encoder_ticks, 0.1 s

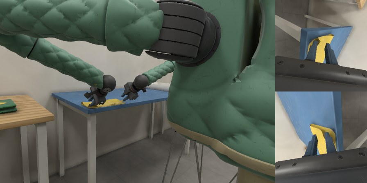R joints 92 41 -115 134 21 -84 18, 672 -98 841, 80 -1 -60, -60 1 -80, 22. L joints 100 44 -125 135 -160 77 21, 674 145 838, 80 -1 -61, 61 -1 80, 22. Torso joints 584. Base. Camera -145 581 1040, 70 -70 -14, -70 -71 4
3098,2510,740,3567,2290,1094,2251,22,3189,2550,628,3582,223,2919,2283,22,584,0,0,2048

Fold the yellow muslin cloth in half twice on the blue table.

3104,2510,742,3591,2297,1074,2257,26,3193,2554,629,3606,222,2940,2287,25,584,0,0,2048
